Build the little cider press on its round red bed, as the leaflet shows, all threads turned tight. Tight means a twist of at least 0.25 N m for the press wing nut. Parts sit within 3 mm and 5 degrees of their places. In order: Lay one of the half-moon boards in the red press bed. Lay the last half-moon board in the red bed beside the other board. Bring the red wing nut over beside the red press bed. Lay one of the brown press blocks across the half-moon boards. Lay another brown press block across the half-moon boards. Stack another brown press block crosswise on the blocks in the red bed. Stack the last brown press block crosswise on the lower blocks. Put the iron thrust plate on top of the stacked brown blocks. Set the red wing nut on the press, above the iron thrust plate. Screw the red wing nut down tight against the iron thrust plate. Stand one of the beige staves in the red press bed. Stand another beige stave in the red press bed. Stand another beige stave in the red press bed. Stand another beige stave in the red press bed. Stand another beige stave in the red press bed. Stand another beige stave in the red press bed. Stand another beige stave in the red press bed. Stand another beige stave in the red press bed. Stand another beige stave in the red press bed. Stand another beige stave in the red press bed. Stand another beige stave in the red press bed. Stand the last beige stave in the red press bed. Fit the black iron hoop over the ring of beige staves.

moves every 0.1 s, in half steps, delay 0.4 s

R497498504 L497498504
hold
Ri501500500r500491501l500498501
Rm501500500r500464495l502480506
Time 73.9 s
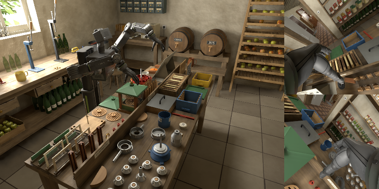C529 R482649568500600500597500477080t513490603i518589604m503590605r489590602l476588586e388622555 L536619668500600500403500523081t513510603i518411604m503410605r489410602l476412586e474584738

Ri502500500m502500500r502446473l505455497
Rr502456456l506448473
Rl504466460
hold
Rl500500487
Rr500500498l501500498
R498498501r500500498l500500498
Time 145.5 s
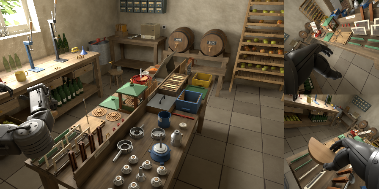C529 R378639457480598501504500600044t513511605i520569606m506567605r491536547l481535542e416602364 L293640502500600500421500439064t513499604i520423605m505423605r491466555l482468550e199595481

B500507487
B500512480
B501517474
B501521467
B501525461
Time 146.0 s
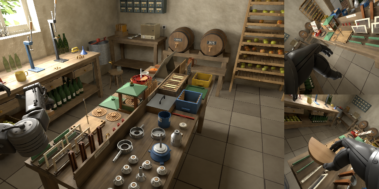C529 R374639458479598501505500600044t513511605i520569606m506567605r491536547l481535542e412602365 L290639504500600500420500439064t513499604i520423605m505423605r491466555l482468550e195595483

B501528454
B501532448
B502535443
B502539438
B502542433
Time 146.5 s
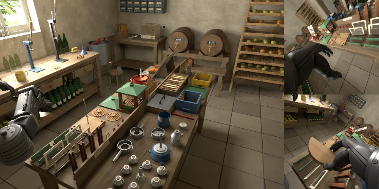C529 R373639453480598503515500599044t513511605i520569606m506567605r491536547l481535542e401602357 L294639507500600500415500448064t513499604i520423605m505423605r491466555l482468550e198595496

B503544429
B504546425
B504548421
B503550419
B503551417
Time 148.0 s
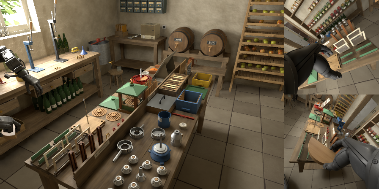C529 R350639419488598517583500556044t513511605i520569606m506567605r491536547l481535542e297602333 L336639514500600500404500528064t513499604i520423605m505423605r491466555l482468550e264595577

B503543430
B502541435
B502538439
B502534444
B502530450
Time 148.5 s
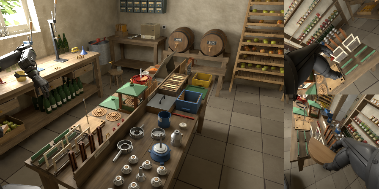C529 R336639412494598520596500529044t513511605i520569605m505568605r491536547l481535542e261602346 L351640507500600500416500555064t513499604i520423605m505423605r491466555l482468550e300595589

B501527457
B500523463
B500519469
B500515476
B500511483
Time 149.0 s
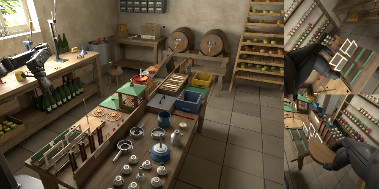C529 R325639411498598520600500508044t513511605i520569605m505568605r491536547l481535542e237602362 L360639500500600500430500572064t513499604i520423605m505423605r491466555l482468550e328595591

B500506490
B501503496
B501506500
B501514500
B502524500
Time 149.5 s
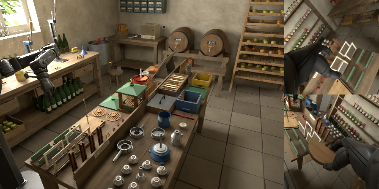C529 R319639411500598520600500497044t513511605i520569605m505568605r491536547l481535542e227602372 L363639496500600500438500579064t513499604i520423605m505423605r491466555l482468550e341595590

B504533500
B505541501
B505548501
B505554500
B506559500
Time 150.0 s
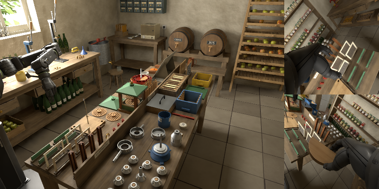C529 R321640413501598521600500496044t513511605i520569605m505568605r491536547l481535542e229602377 L366639498500600500439500579064t513499604i520423605m505423605r491466555l482468550e345595594

B507562500
B507565501
B507566501
B507566501
B507565500
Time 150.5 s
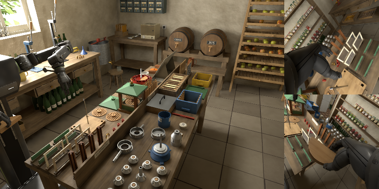C529 R336639437501598521600500496044t513511605i520569605m505568605r491536547l481535542e244602399 L381639522500600500439500579064t513499604i520423605m505423605r491466555l482468550e359595616

B506562500
B506558500
B506553501
B505547500
B504539500
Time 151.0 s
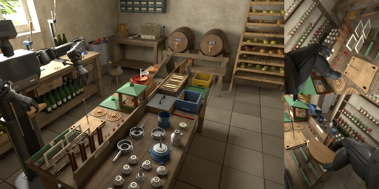C529 R356639467500598521600500497044t513511605i520569605m505568605r491536547l481535542e263602428 L401640552500600500439500579064t513499604i520423605m505423605r491466555l482468550e379595646

B503531500
B502522501
B501513500
hold
hold
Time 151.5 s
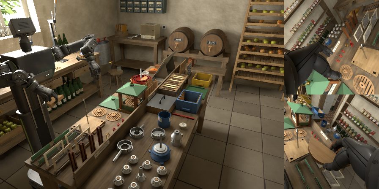C529 R371639490500598520600500497044t513511605i520569605m505568605r491536547l481535542e278602450 L416640575499600499438500579064t513499604i520423605m505423605r491466555l482468550e393595668

hold
hold
hold
hold
hold
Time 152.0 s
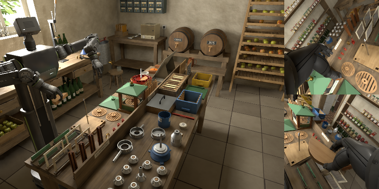C529 R374639495500598521600500497044t513511605i520569605m505568605r491536547l481535542e281602456 L419639580500600500438500579064t513499604i520423605m505423605r491466555l482468550e397595674

hold
hold
B501500500
B509502500
B521504501
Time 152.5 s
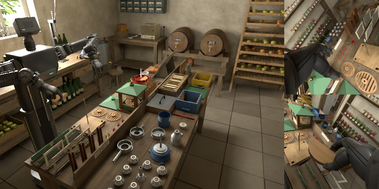C529 R374639495500598521600500497044t513511605i520569605m505568605r491536547l481535542e282602456 L419640580500600500438500579064t513499604i520423605m505423605r491466555l482468550e397595674

B533507502
B542509502
B548510502
B549510502
B546510503
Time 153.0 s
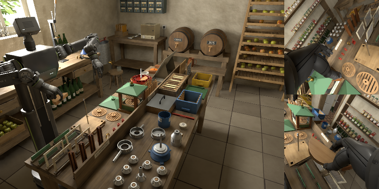C529 R376639494501598520600500497044t513511605i520569605m505568605r491536547l481535542e286602455 L421639579500600500438501579064t513499604i520423605m505423605r491466555l482468550e401595672

B540509502
B530506501
B518504501
hold
hold
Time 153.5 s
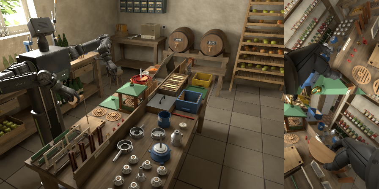C529 R404640487500598521600501498044t513511605i520569605m505568605r491536547l481535542e310602448 L447640573499600500438500578064t513499604i520423605m505423605r491466555l482468550e423595667

hold
hold
hold
hold
hold
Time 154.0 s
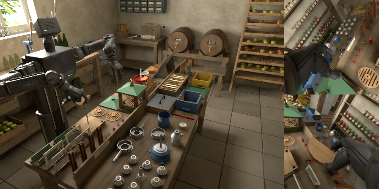C529 R412639486500598521600500498044t513511605i520569605m505568605r491536547l481535542e319602446 L455639572500600500437500578064t513499604i520423605m505423605r491466555l482468550e431595666

hold
hold
L491510490500508500500t500494500i500506500m500504500
L487524474500516500500i500507500m500505500
L480548448500532500500t500494500m500505500
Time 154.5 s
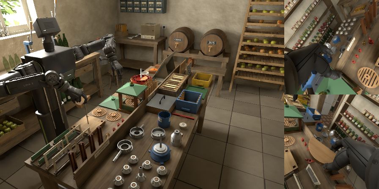C529 R412640486500598521600500498044t513511605i520569605m505568605r491536547l481535542e319602446 L455640571499600500437500578064t513499604i520423605m505423605r491466555l482468550e432595665

L470566427499544499500t500495500i500504500m500505500
L461584408499556499500t500494500i500503500m500502499
L455594398496564498500t501478497i500511499m500510498r500500498l500499499e558514406
L452600392496568498500t500495500i500503500m500503500r501500500l500499500
L451602391496568498500t500504501i500498501m500500501r500500501
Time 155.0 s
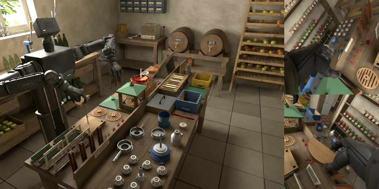C529 R411639486500598521600500498044t513511605i520569605m505568605r491536547l481535542e319602446 L453643568500600500443500582053t513494604i520429605m505427605r491466555l482468550e434595663

L451602391496568498500t499511501m500497501r500500501l500500501
L451602391494568500500
L453602390494568500500i500499500
L453602390494568500500
L453602390494568500500
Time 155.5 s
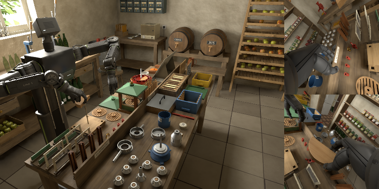C529 R411639486500598521600500498044t513511605i520569605m505568605r491536547l481535542e319602446 L446660549500600499480501598037t513483604i520435605m505433605r492466555l482467550e445598645

L453602390496568501500
L453602390496570501500
L454600391496568501500
L455598401496562501500
L461594417496552501500e439598380
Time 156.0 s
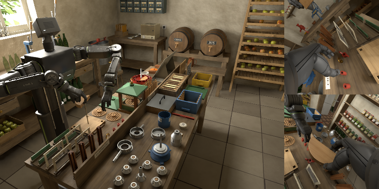C529 R411639486500598521600500498044t513511605i520569605m505568605r491536547l481535542e319602446 L438680528499600498525502597046t512490604i520431606m505432605r492466556l482467550e451609619

L469588444496536501500e444578408
L479580468496522501500
L488564487
L495548497
L497528500
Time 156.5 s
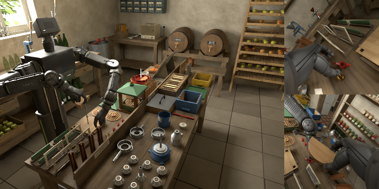C529 R411639485500598521600500498044t513511605i520569605m505568605r491536547l481535542e319602446 L430700507497600498563503577046t512490604i520431606m505432605r492466556l482467550e444631594

hold
hold
hold
hold
hold
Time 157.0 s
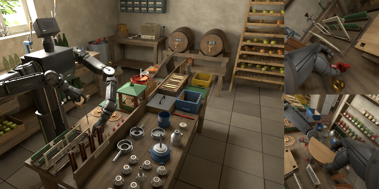C529 R411639486500598521600500498044t513511605i520569605m505568605r491536547l481535542e319602446 L427712503496600496571505571046t512490604i520431606m505432605r492466556l482467550e437640586

hold
L501498504
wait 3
L498504504
L498510504500502500500
L498524504
L500534503t500497500i500503500m500503500
L497540503t500494500i500505500m500505500
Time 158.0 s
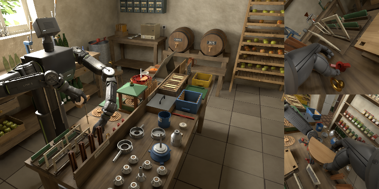C529 R411639485500598521600500498044t513511605i520569605m505568605r491536547l481535542e319602446 L428713503496600496571505571046t512490604i520431606m505432605r492466556l482467550e437641586

L497542503
L498534504t500495500i500505500m500505500
L500526503t500496500i500506500m500505500
L500514503i500506500m500505500
Lt500496500i500506500m500505500
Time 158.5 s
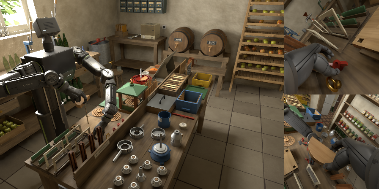C529 R411639485500598521600500498044t513511605i520569605m505568605r491536547l481535542e319602446 L428718503496600496571505570039t513487604i520434606m505435605r492466556l482467550e435644585

Lt500501500i500506500m500499500
Lt500499500i500502500m500501500
Lt501491498i500505498m500505498r500500499l500500499
Ri498488499m501490499 Lt502481495i499508497m500509497r500500497l500500498
Lt501486497i499506498m500506498l501500498
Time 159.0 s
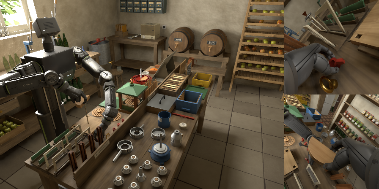C529 R411639485500598521600500498044t513511605i520569605m505568605r491536547l481535542e319602446 L428722503496600496571505570029t512483605i520442606m505440606r492466556l482467550e432647583

Lt501486497i499507498m500506498l501500498
Lt501485497i499508498m500507498r500500498l501500498
Lr500500498
Lt502484496r500500498l500500498
Lr500500498l500500498
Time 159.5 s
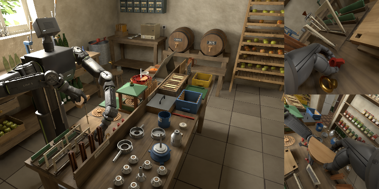C529 R411639486500598521600500498044t513511605i519569605m506568606r491536547l481535542e319602446 L428723503496600497571505570027t512482604i520443605m505441605r492466553l482467548e432647583

Lt502483496i499509498m500508498r500500498
Lr500500498l500500498
Lt502482495m500509497r500499498l500499498
L500490503i498510497
L497480503m499509497
L497462503t502481495r500499499l500499499e519474507
Rm499489497 L498446504
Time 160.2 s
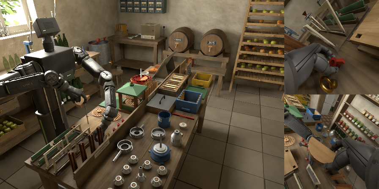C529 R411639486500598521600500498044t513511605i519569605m506568606r491536547l481535542e319602446 L428723503496600496571505570027t513481604i521443605m506441605r492467549l482467544e432647583

L498430504t503480494
L500422506t503479494i499511497m500509497r499499499
L505416517500494500500
L509414532500486500500t502479494
L519410555500474500500e555428580
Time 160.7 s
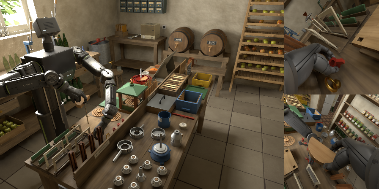C529 R411639485500598521600500498044t513511605i519569605m506568606r491536547l481535542e319602446 L428717503497600496571505570026t512481604i520443605m505442605r492465547l482465543e434644585

L525406577500464500500e557416600
L531402593499456501500e551408615
L532400602499452501500e541398621
L534398604500450503500e528396625
L535398605500448503500
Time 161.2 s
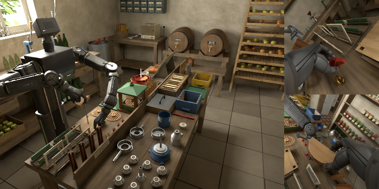C529 R411639485500598521600500498044t513511605i518569605m506568605r491536547l481535542e319602446 L430701508498600496565504576026t513481604i521443605m505442605r491464547l482465543e443634593

L535400605500448503500
L535400605501448501500
L535400605500448500500
L538400606500446500500
L538400606500446500500
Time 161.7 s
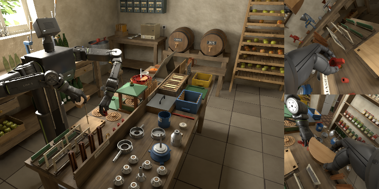C529 R411639486500598521600500498044t513511605i518569605m506568605r491536547l481535542e319603446 L437682526499600495537505593026t513481604i521443605m505442605r491464547l482465543e451614616

L538400606501446501500e449458620
L538400606501448501500e442466613
L538400603501448501500
L537402601500450500500
L534408595500452500500
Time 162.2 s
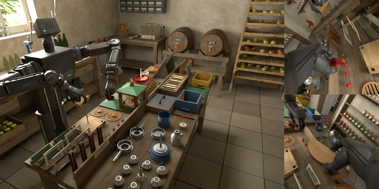C529 R411639486500598521600500498044t513511605i518569605m506568605r491536547l481535542e319603446 L444663546501600494503506600026t513481604i521443605m505442605r491464547l482465543e446600641

L528424580501460499500
L521442559503470500500
L513464536503480500500
Ri501488499
L502492509
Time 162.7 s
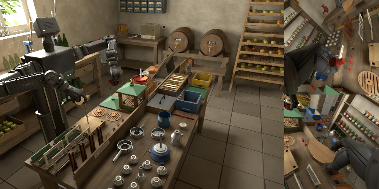C529 R411639486500598521600500498044t513511605i518569605m506568605r491536547l481535542e319602446 L451645565502600494470506595026t513481604i521443605m505442605r491464547l482465543e434596663

hold
L498498504500500500500
hold
hold
hold
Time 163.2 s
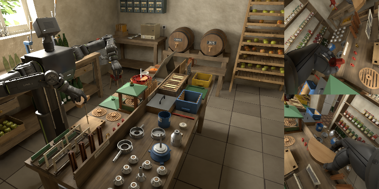C529 R412639486500598521600500498044t513511605i520569606m506568605r491536547l481535542e319602446 L454639571502600495460505591026t513481604i521443605m505442605r491464547l482465543e429597668

Li497512497 B500502500
B499507500
B498513500
B497518500
B497522500
B496527500
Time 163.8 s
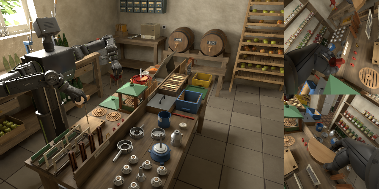C529 R412639486500598521600500498044t513511605i520569606m506568605r491536547l481535542e319602446 L454639572502600495460505591026t513481604i520443605m505442605r491464547l482465543e429597669

B496532500
L499498501 B495537500
B495541499
R500498506 B494545499
B493548500
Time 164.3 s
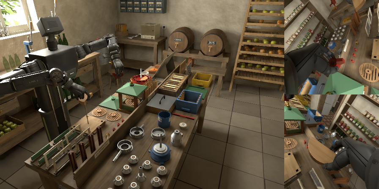C529 R415639495500598521600500498044t513511605i520569606m506568605r491536547l481535542e323602456 L457639581502600495460505591026t513481604i519443606m505442605r491464547l482465543e432597679

B492552500
Lt501479494i499512496m501509497 B492556500
B492559500
B492562500
B492564499
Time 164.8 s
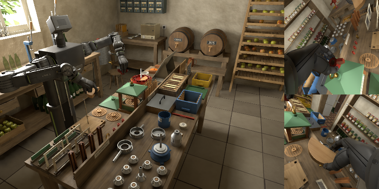C529 R422639516500598521600500498044t513511605i520569606m506568605r491536547l481535542e330602477 L464639602502600495460505591026t513481604i519443606m505442605r491464547l482465543e440597700

B491566499
B490568500
B490570500
B491571499
B490571499
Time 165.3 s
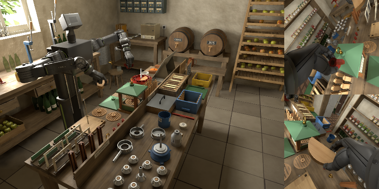C529 R432639547500598521600500498044t513511605i520569606m506568605r491536547l481535542e340602507 L475639632502600495460505592026t512481604i520444605m506442605r491464547l482465543e450597730

B490571500
B490571500
B491571500
B490571499
Rt503524495i499488499 B490570499
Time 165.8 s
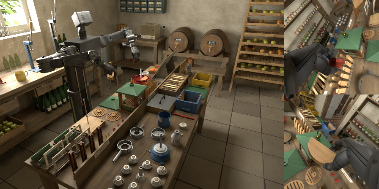C529 R444639582500598521600500497044t513511605i520569606m506568605r491536547l481535542e352602543 L487639668502600495460505592026t512481604i520444605m506442605r491464547l482465543e463597765

B491568500
Lt503479494 B491565500
B491563500
B491561499
B492559500
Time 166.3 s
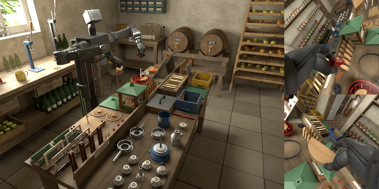C529 R456639618500598521600500497044t513511605i520569606m506568605r491536547l481535542e364602579 L499639704502600495460505592026t512481604i520444605m506442605r491464547l482465543e475597801

B493555500
B493551500
B494548499
B494544499
B495540500
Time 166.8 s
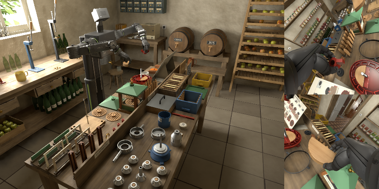C529 R467639650500598521600500497044t514511605i520569606m506568605r491536547l481535542e374602611 L510639735502600495460505592026t512481604i520443605m506442605r491464547l482465543e486597833

Lt504478494 B495535500
Rt501524494 B496531500
B496526500
B497521500
B498516500
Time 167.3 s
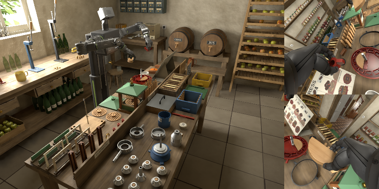C529 R475639674500598520600500497044t514511605i520569606m506568605r491536547l481535542e383602634 L518639759502600495461505592026t512481604i520443605m506442605r491464547l482465543e494597856

B498511500
B499506500
hold
hold
hold
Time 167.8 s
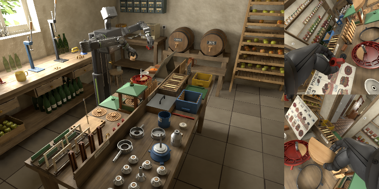C529 R480639687500598520600500497044t514512604i520570606m506568605r491536547l481535542e387602647 L523639772502600495461505592026t514481604i520443605m506442605r491464547l482465543e499597869

hold
hold
Lt501479494
hold
hold
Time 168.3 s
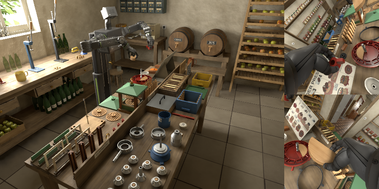C529 R480639687500598521600500497044t514512604i520570606m506568605r491536547l481535542e387602648 L523639773502600495461505592026t514481604i520443605m506442605r491464547l482465543e499597870

hold
R498510510500502500500 L498512504500504500500
R499524523500504500500 L499528511500508500500
R501550545501508499500 L503556521500514500500
R501574564501510499500 L507580529500520500500
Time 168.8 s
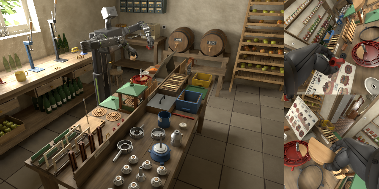C529 R480639688500598521600500497044t514512604i520570606m506568605r491536547l481535542e387602648 L523639773502600495461505592026t513481604i520443605m506442605r491464547l482465543e499597870

R503592578501512499500t500523495m499488497 L508602533500526500500
R503602587503514497500 L509616537500530500500
R503606589504516499500 L508622539500530500500
R502608592504516499500 L509622540499530499500
R501608594504516499500e601558514 L508620539499530499500e507524496
